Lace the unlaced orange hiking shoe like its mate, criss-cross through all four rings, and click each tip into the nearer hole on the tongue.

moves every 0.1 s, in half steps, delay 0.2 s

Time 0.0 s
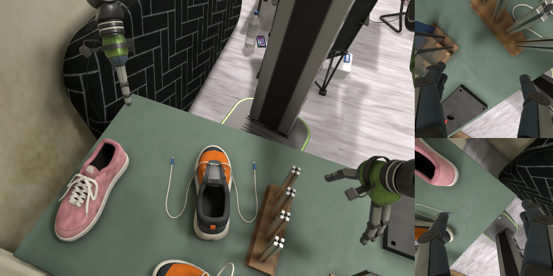C556 R446651396497600494467505594126t500425646i512574647m488574647e508589472 L584651307492600495467502594126t500575645i512426647m488426647e614573375

R500498502 L500498502
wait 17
R504496501500496500500t500501500i500499500m500499500 L501494506498496502500t500499500i500501500m500501500
R512486502496482502500t500509500i500491500m500491500 L498472516497476506500t500491500i500509500m500509500
R523474503495464505500t500512500i500488500m500488500 L496448529494452515500t500488500i500512500m500512500
R531466506493450507500t500511500i500489500m500489500 L493428541494434519500t500489500i500511500m500511500
R539456507491436511500t500510499i500490499m500490499 L491408554505428526500t500489500i500511500m500511500
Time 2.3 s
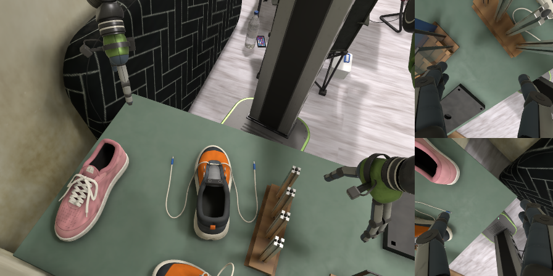C556 R447650396497600493461505592122t500430646i512568647m488568647e508589472 L584649308491599493460503592122t500570646i512431647m488431647e615575377

R543452507490426513500t500511500i500489500m500489500 L488396560520426528500t500489500i500511500m500511500
R547448504490418515500t500511500i500489500m500489500 L486392562534432528500t500489500i500511500m500511500
R549448504490416515500t500512500i500488500m500488500 L482398565545440524500t500489500i500511500m500511500
R551450502490416519500t500511498i500489497m500489497 L481412571553450519500t500489498i500511497m500511497
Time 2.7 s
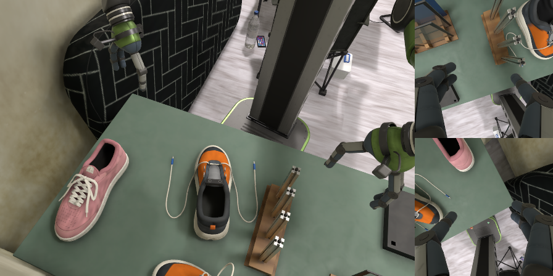C556 R454643397494599486430505571094t500444646i512555647m488555647e510590473 L582634316481598491426492567094t500556646i512445647m488445647e620586393

R553454503491418523500t500511494i500489493m500489493 L478428579554456515500t500489494i500511493m500511493
R555460505486426532500t500512488i500488487m500488487 L475448592552454512500t500488489i500512488m500512488
R560466509481434541500t500512485i500488486m500488486 L473466602550446510500t500487485i500512486m500512486
R564474510480436547500t500511489i500489490m500489490 L470486613547438508500t500489489i500511490m500511490
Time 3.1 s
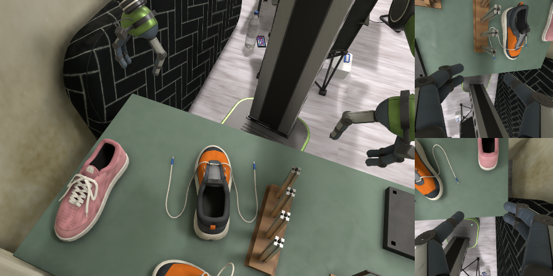C556 R462634396490597476404497529066t500458642i512540643m488540643e513591474 L578619329470595512412468536066t500543643i512459643m488459643e623588399

R566480510480434551500t500511494i500490495m500490495 L469502621547436506500t500489494i500511495m500511495
R566486508486428550500t500510498i500490499m500490499 L468514625549436502500t500490498i500510499m500510499
R566492508490424552500t500512500i500489500m500489500 L466518625550438500500t500488499i500513499m500513499
R567500506498422549500t500506498i500496499m500496499 L465520623552440497500t500487499i500513499m500513499
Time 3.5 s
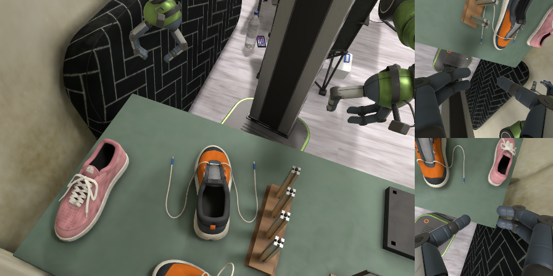C556 R472630397477588459404471493039t500471630i512527631m488527631e523594481 L573617348460588525408461493039t500529630i512473631m488473631e625593415

R569506505502420548500t500502500i500497500m500497500 L467520617550446498500i500509500m500509500
R571508505508420545500t500504498i500496499m500496499 L478514583536462499500t500494497i500504498m500504498
R571510505512420545500t500512494i500490496m500490496 L490506546t500498500i500502500m500502500
R571510505516422544500t500502499i500498499m500498499 Lt500496498i500504498m500504498
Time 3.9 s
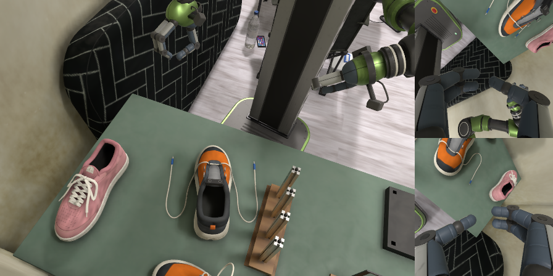C556 R484630398474580446430446453024t500479629i512520630m488520630e531595489 L567620369451580535417471453013t500516629i512486631m488486631e629595438

R571510503518424544500t500508496i500493497m500493497 Lt500489494i500509496m500509496
R573510503519426542500t500495504i500503502m500503502 L502500500500500500500t500499500i500501500m500501500
R573510505521428542500 Lt500493496i500506498m500506498
R573508505518432546500t500495504 Lt500505504i500497503m500497503
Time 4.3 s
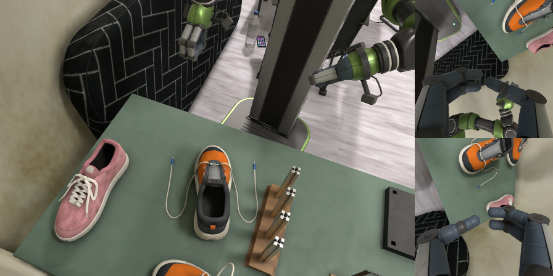C556 R496632398480579442474439425010t500486626i512514628m488514628e535595494 L566621372449578537420473447001t500509625i512491628m488491628e630595443

R573510507514434549500 Lt500498500i500502500m500502500
R573510507509434551500i500501501m500501501 Lt500505504i500497502m500497502
R569510505504436550500
R549506504501454536500
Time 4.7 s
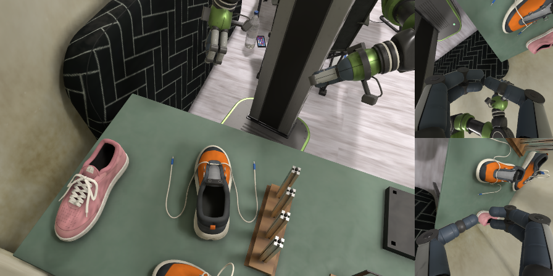C556 R508634398481580443523447418018t500482630i512517630m488517630e536595499 L566621372449578537420473447001t500509627i512491629m488491629e630595443

Lt500501501i500499501m500499501
hold
hold
hold
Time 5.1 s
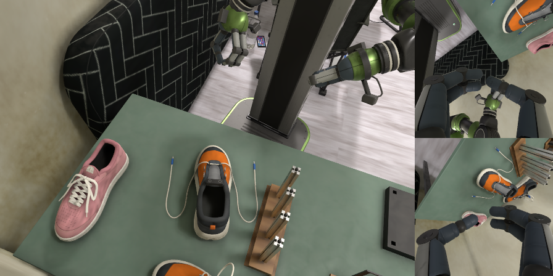C556 R516635399480577439552455427018t500482630i512517631m488517631e535595505 L566621372449578537420473447006t500512629i512489630m488489630e630595443

hold
L501498504
R501498506 L501498506
hold
hold
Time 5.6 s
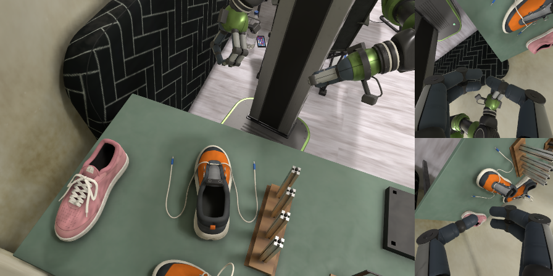C556 R516635399481577439552455427018t500482630i512517631m488517631e535595505 L566621372449578537420473447006t500512629i512489630m488489630e630595443

hold
R502500502
R502508502e500510500 L502508502e500510502
R502524502e500526500 L502524504e500526502
R500544502e500542500 L501544504e500542502
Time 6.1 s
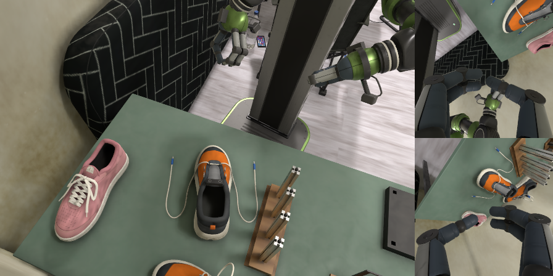C556 R516635399481577439552455427018t500482630i512517631m488517631e535595506 L566621372449578537420473447006t500512629i512489630m488489630e630595444

R500558502e500550502 L500558502e500550502
R500560502e500552502 L500560502e500552502
R500556502e500552502 L500558502e500552502
R500552502e500552502 L500552502e500552502
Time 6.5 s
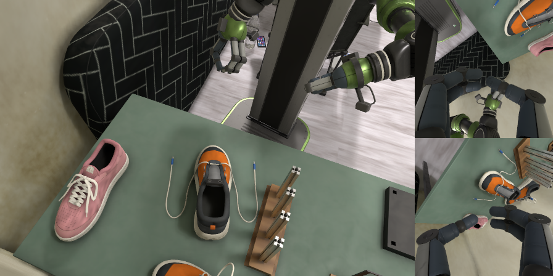C556 R516643399481577439552455427018t500482630i512517631m488517631e535600506 L566629372449578537420473447006t500512629i512489630m488489630e630601444

R500546502e500552500 L500544502e500552500
R500530502e500544500 L500530502e500546498
hold
hold
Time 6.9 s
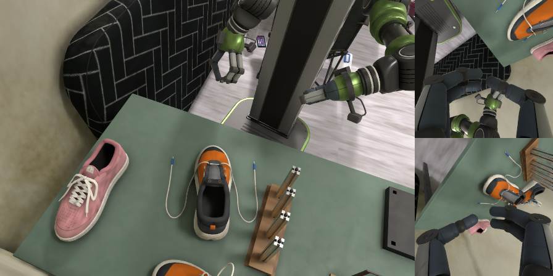C556 R516652399481577439552455427018t500482630i512517631m488517631e535609506 L566638372449578537420473447006t500512629i512489630m488489630e630609444

hold
hold
R502500504 B502498502
B509492508
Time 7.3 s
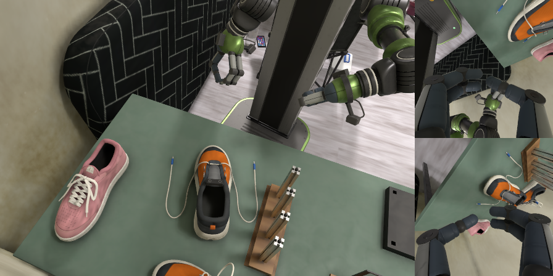C556 R516652399481577439552455427018t500482630i512517631m488517631e535613506 L566639372449578537420473447006t500512629i512489630m488489630e630613444

B518484516
R494502499500500500500 B527476524
B535469531
B542464537
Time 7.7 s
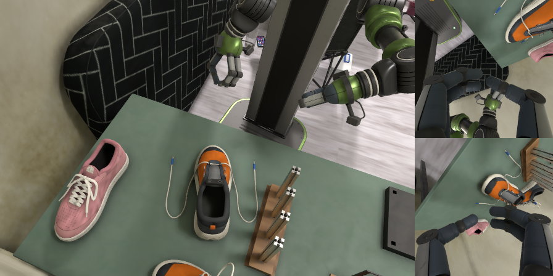C556 R515652396481577438554455428018t500482630i512517631m488517631e529613503 L565638371448578535421472445006t500512629i512489630m488489630e626613443

B546460541
B549458543
R502500500 B550458544
B549459544
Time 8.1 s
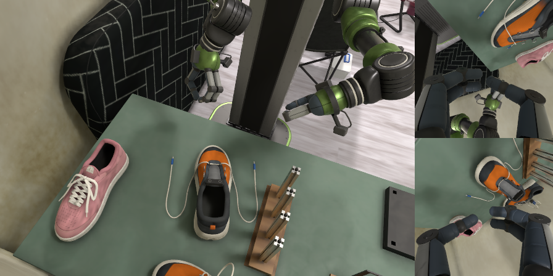C556 R499652379489577437562455435018t500482630i512517631m488517631e506613489 L552639360444578529428473436006t500512629i512489630m488489630e609613440

B546461542
B542464537
L504498503 B536469532
B528475525
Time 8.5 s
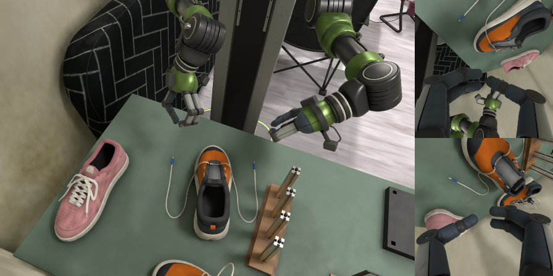C556 R487653359498577436570455444018t500482630i512517631m488517631e479613469 L542639347441578522437473427006t500512629i512489630m488489630e588613434

B519483518
B510491510
hold
hold
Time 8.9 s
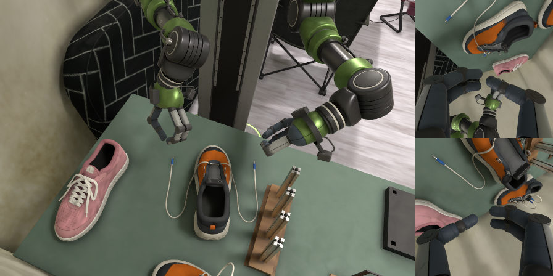C556 R481653347502577436573455449018t500482630i512517631m488517631e464612456 L537639339440578518442473423006t500512629i512489630m488489630e575613429

hold
hold
hold
hold
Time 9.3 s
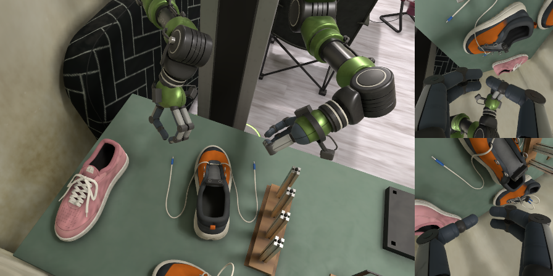C556 R483652348502577436574455449018t500482630i512517631m488517631e463612455 L539639340440578517443473423006t500512629i512489630m488489630e574613429

hold
hold
hold
R499520508515496504500t500499500i500501500m500501500 L497504504474522503500
